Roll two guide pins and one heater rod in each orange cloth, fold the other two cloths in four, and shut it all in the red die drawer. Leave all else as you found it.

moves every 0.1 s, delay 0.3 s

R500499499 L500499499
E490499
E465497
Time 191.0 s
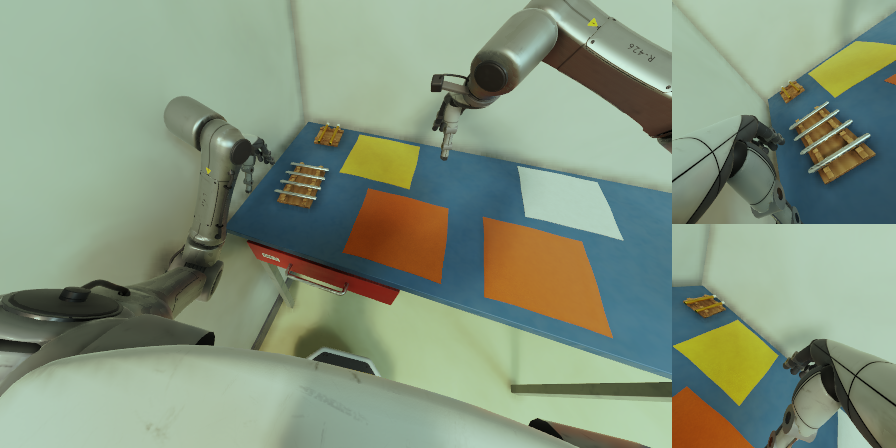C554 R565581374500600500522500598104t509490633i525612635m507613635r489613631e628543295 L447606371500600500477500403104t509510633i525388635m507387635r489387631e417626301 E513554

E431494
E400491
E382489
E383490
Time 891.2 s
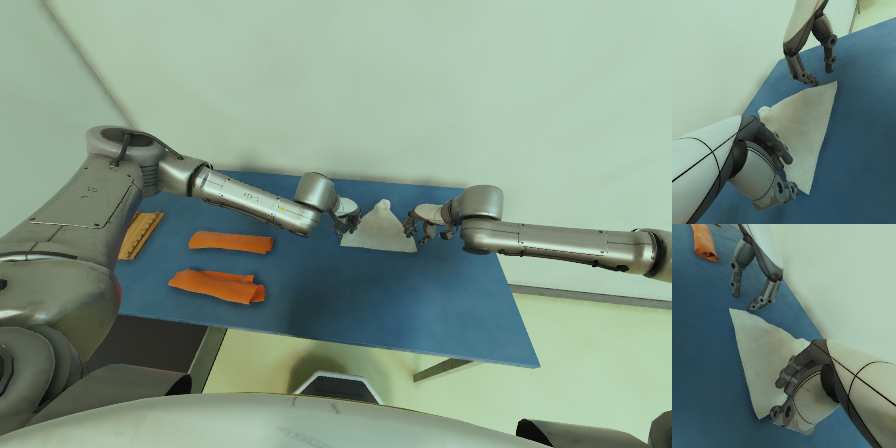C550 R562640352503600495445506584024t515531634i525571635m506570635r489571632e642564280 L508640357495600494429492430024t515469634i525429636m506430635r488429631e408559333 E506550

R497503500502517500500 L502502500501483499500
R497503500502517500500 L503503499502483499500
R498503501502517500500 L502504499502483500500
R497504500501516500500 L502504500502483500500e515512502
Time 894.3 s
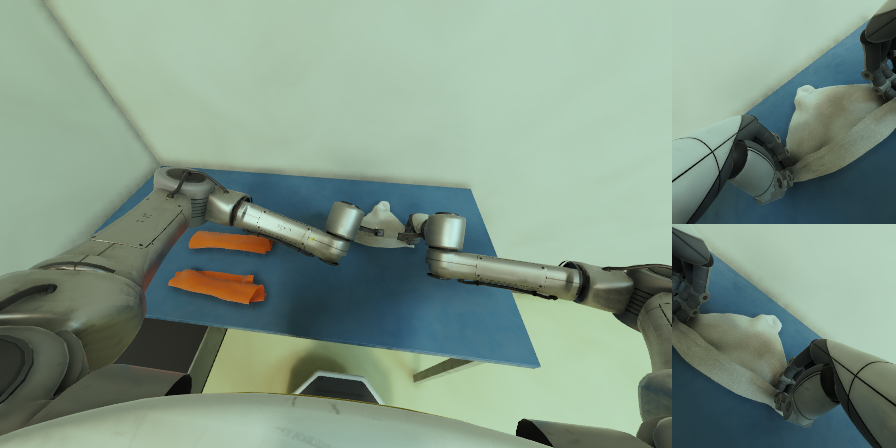C550 R560648355500600503511497599000t519548630i524562633m507564633r489565632e633588281 L513648360501600501489501401000t518453630i524438633m506438632r488436631e422580333 E506550

Rt501520490i497484494m500495498r500498500 Lt502479489
Rt502521490i497483494m500494498r500497500 Lt502478489i497517493r500502500
Rt502521489i497483493 Lt502477489i497518493m499506498
Rt502521489 Lt502477489
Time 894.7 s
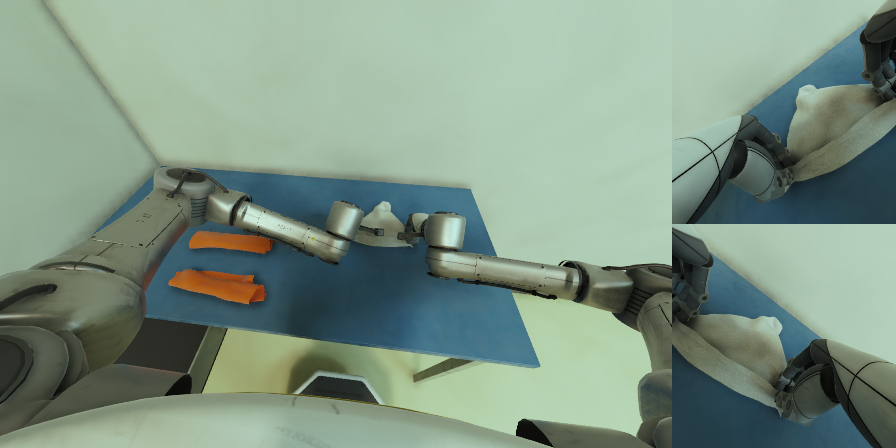C550 R560648355500600503511497599000t519549630i525562634m506560633r489561632e633588281 L513648360501600501489501401000t518452630i525438634m507439633r488440631e422579333 E506550

Rt502522489i498482493m500493498r500499500 Lt502477489r500501500
Rt502522489 L499501499t502476488i498519492m500506497
Rt502523488m500493497r500499500 Lt502476488r500501500
R499498499t502523488i496482492m500492496r500498500 L499498499t502476488r500501500
R499495500t502524488 L499495500t502476488m500506498
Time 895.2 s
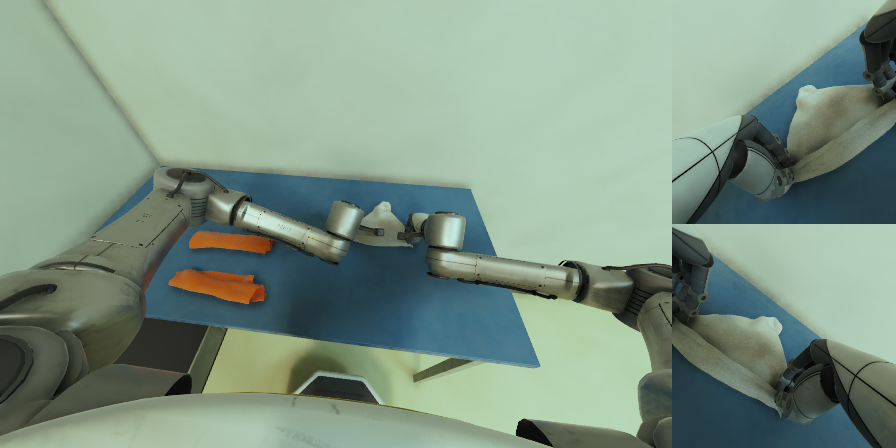C550 R560648355500600503511497599000t519549630i524562635m506560634r489558632e633588282 L513648360501600501489501401000t518452631i524438635m506440633r488441631e422579333 E506550

R500491501501500500500t502524488 L500491500501500500500t502476488
R500487501502500499500t502524488 L500488500502500500500t502476488i497520492m500507498r500501500
R500485501503500499500t502524488 L499485500503500500500t502476488m500507497
R499483502505500499500t502524488i495481492e502494503 L499484501505500500500t502476488i498521492e500491503
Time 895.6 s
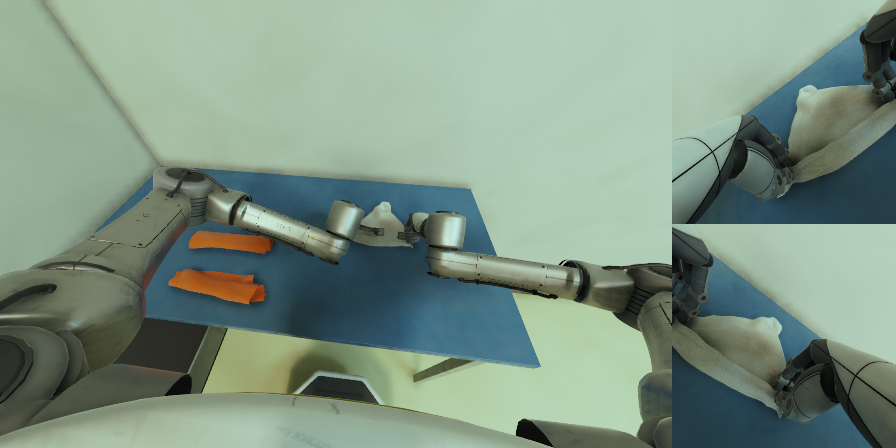C550 R560647355500600503511497599000t519550631i526561635m507559634r489557632e633588281 L513647360501600501489501401000t518452631i524438635m506440633r488442631e422579333 E506550

R499481503506500500500t502524488m499491496e502493502 L500482503506500499500t503475487r500501500e500490503
R499479504506500500500t502524487r500499500 L500480504506500499500t503475487m499507497
R500478504506500499500t502524487i497479491 L500478505505500499500t502475487m499508497r500502500
R500478504506500499500t502524487m500491496 L500478504505500500500t502475487
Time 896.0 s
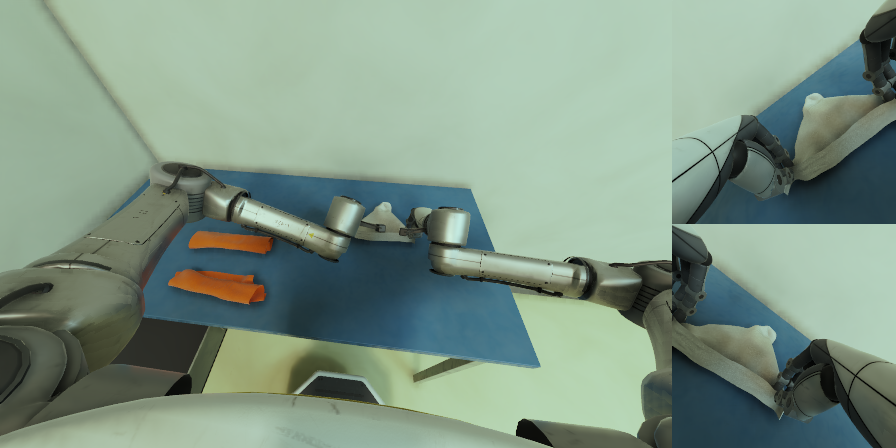C550 R560641356501600507511493599000t519550631i526561635m507560634r489556632e634586282 L513642361501600506489506401000t518452631i524438635m507441634r489443631e422576334 E506550

R500477504506500499500t502524487 L499477504506500500500t502475487
R500477504506500499500t502524487m500491496 L500477504507500499500t502475487e500489503
R499476505507500499500t502524487r500499500 L500476505508500499500t502475487m500509496e500489503
R499476505508500499500t502524487 L500476504508500499500t502475487i492517492e499491502
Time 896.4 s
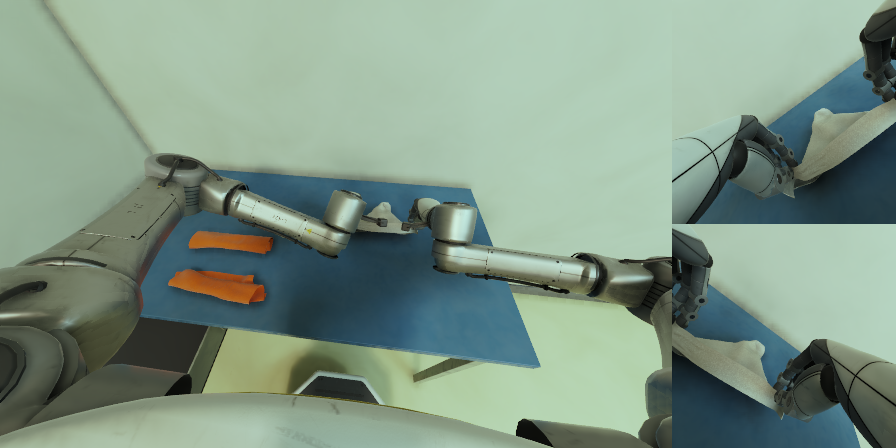C550 R561632359502599516511484598000t519551631i526562636m506559634r489555632e635583282 L513633364502599514489514402000t519450631i529442635m506441634r489445631e421573334 E506550

R500476504507500499500t502524487 L500476505507500499500t502475487r500501500e500490502
R500475504507500499500t502524487 L500476504507500499500t503475487i493518492e499490502
R500475504507500499500t502524487 L500475503507500499500t502475487e500491502
R499475503507500499500t502524487 L499475502507500499500t503475487i494520492e500490502
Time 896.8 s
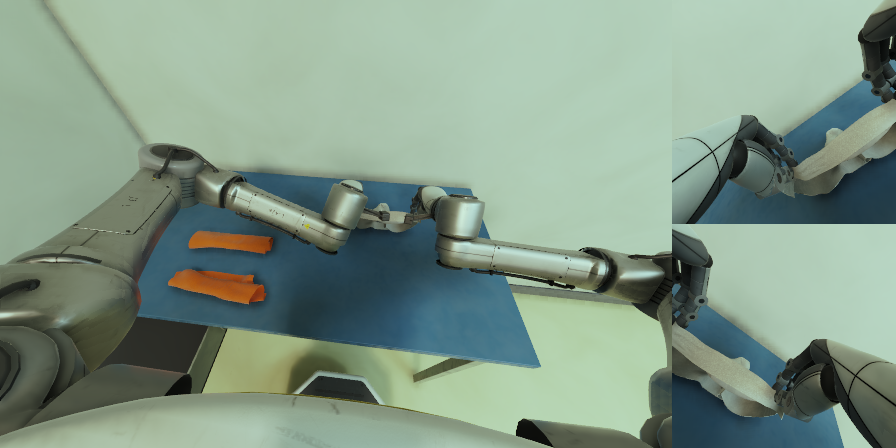C550 R561622361503596526511474596000t519551631i527561635m506559634r489555632e636581282 L514623367503597524489525404000t519450631i529441635m506441634r489445631e421568335 E506550

R499475501507500499500t502524487 L499475502507500499500t503475487i491517493e500489502
R499475500507500499500t502524487 L499475501507500499500t503474487m500510496r500501500e500489502
R499475500506500499500t502524487e501491503 L499475500506500499500t503474486i491517492
R499475500506500499500t502525487e501490503 L499475500506500500500t503474486i494520491
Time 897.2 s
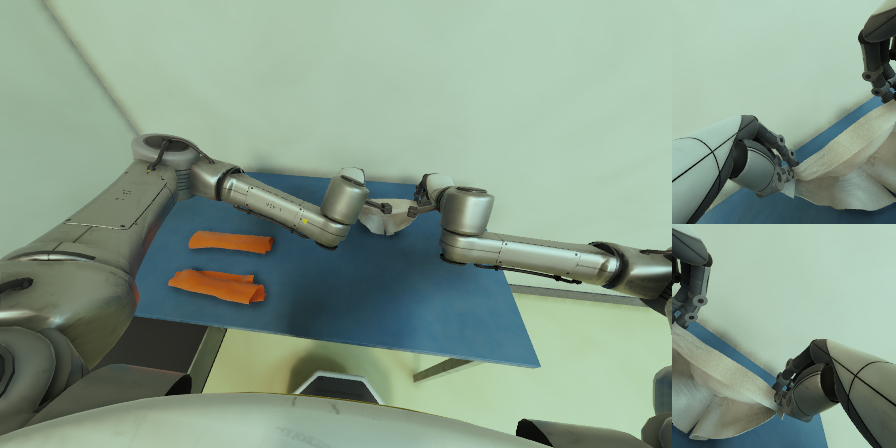C550 R561612364504593536510464593000t519550631i527561635m506559635r489554632e637578283 L514612369504594534490534407000t519450631i531443635m506441635r489446631e421563336 E506550

R499475500506500499500t502525487e502491502 L499475500506500500500t503473485m499510495r500501500
R499475499506500499500t502525487e501493502 L500476499506500499500t503473486
R499474499506500499500t502525487m500490496e500493503 L500475498506500499500t503473486i495522490
R499476499506501500500t502525486e500493503 L499476499506500499500t503473485
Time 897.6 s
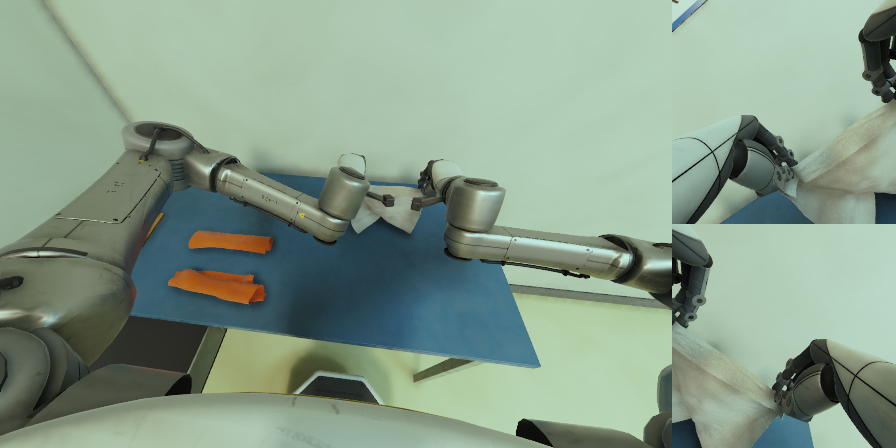C550 R561601365505589544510455589000t519550631i527561635m506559635r489554632e637574284 L514602370505590543490543410000t519450632i530442636m507442635r489447631e421558337 E506550

R499486499t502525486e500496502 L499485499t503473485m500510495
R499494499t503525486 Lt503473485i497524489
Rt503525486 Lt503473485
Rt503525486 Lt503473485
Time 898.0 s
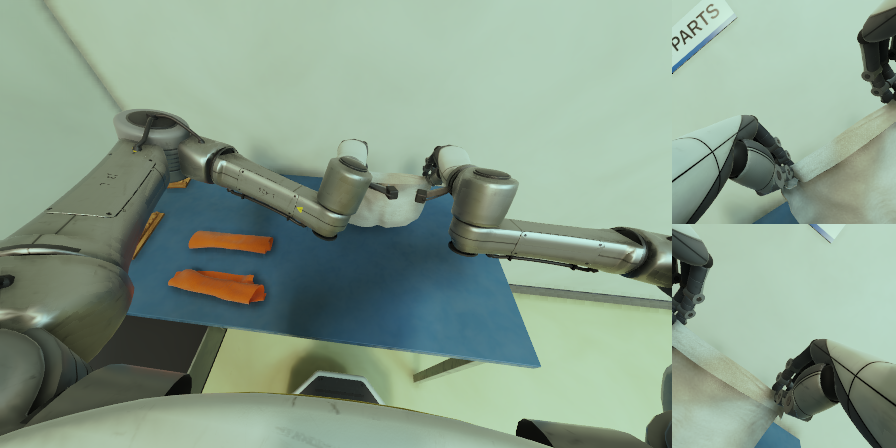C550 R561591365506585552510448585000t519551631i527561635m506559635r489554632e638571284 L514591370506586551490551414000t519449632i524439637m506442635r489448631e421554338 E506550

Rt503525486 Lt503473485
Rt503525486 Lt503473485
Rt503525486 Lt503473485
Rt503525486 Lt503473485
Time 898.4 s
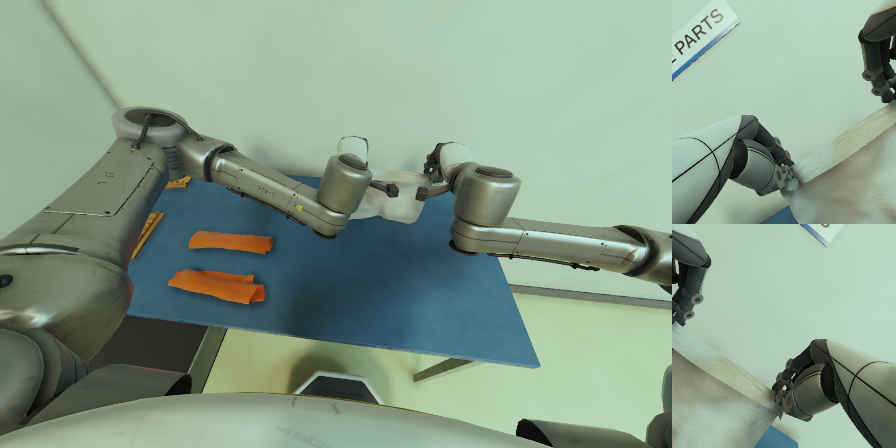C550 R561590365506585553510447584000t519551631i527561635m507559635r489554632e638570284 L514590370506586551490552415000t519449632i524439637m506442635r489448631e421553338 E506550

Rt503525486 Lt503473485
Rt503525486 Lt503473485
Rt503525486 Lt503473485
Rt503525486 Lt503473485
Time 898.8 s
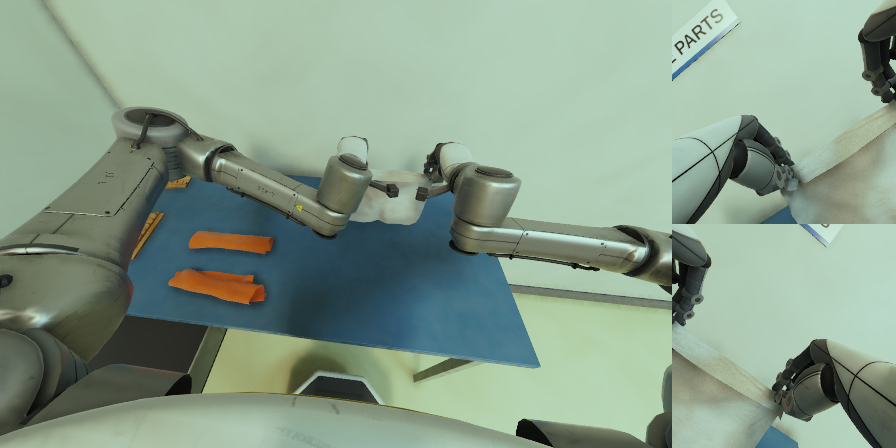C550 R561590365506585553510447584000t519551631i527561635m507559635r489554632e638570284 L514590370506586551490552415000t519449632i524439637m506442635r489448631e421553338 E506550

Rt503525486 Lt503473485
Rt503525486 Lt503473485
Rt503525486 Lt503473485
Rt503525486 Lt503473485
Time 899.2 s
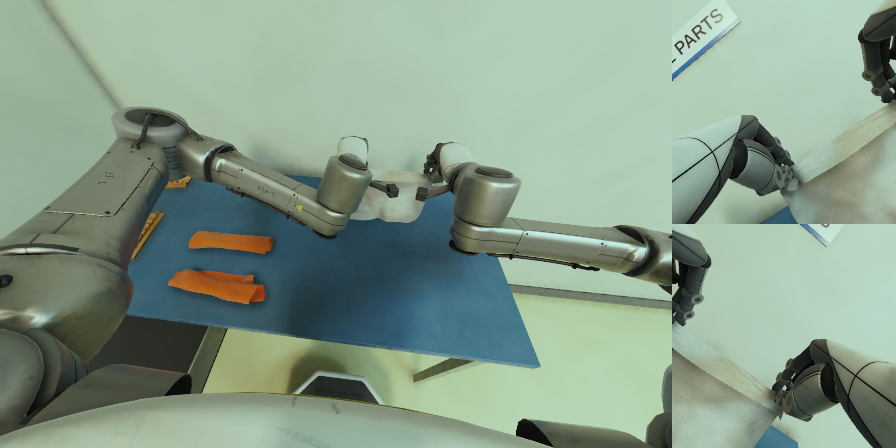C550 R561590365506585552510447584000t519551631i527561635m507559635r489554632e638570284 L514590370506586551490551415000t519449632i524439637m506442635r489448631e421553338 E506550

Rt503525486 Lt503473485
Rt503525486 Lt503473485
Rt503525486 Lt503473485
Rt503525486 Lt503473485
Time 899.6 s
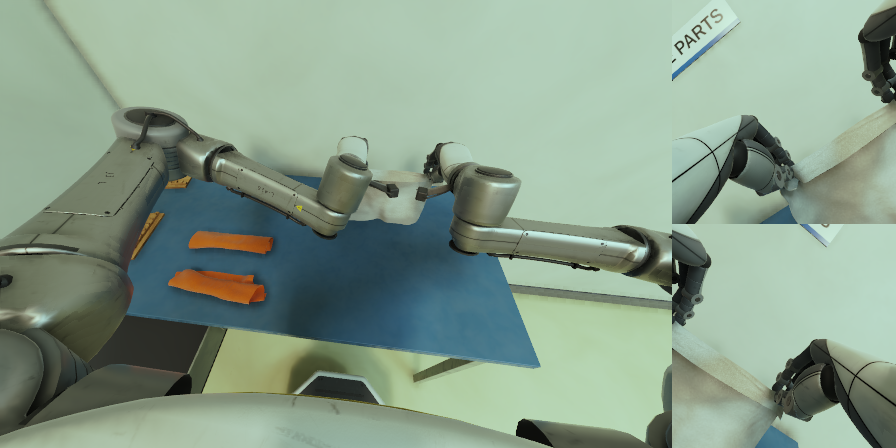C550 R561590365506585552510447584000t519551631i527561635m507559635r489554632e638570284 L514590370506586551490551415000t519449632i524439637m506442635r489448631e421553338 E506550

Rt503525486 Lt503473485
Rt503525486 Lt503473485
Rt503525486 Lt503473485
Rt503525486 Lt503473485
